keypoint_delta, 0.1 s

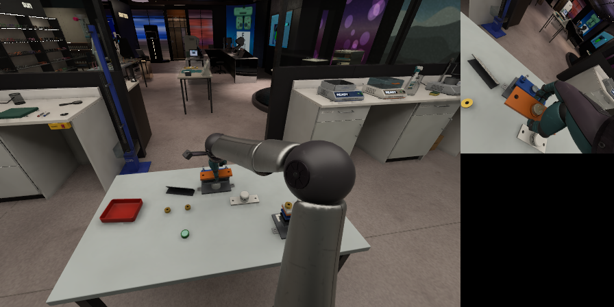R -61 501 616, 7 100 2, -16 -1 99, 40, tips 15 20 124, 23 75 125, 6 75 125, -10 43 56, -22 41 51. Base. Camera 672, 0 54 84, 100 0 0

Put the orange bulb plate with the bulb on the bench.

R501561483500499514505500485t502530492i499485497m500485496r500499500l501499500 B500500500
